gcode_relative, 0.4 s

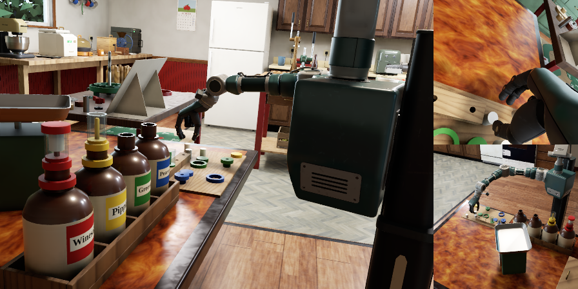R 666 -408 856, -2 0 -100, 100 6 -2, 33, tips 15 23 124, 24 70 125, 6 71 125, -9 40 66, -22 39 60. Base. Camera -111 764 1202, 47 -84 -25, -86 -50 7

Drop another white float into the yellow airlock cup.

G91 G1 X2.0 Y-5.2 Z-3.4 A0.3 B-0.2 C-0.3 S32.9
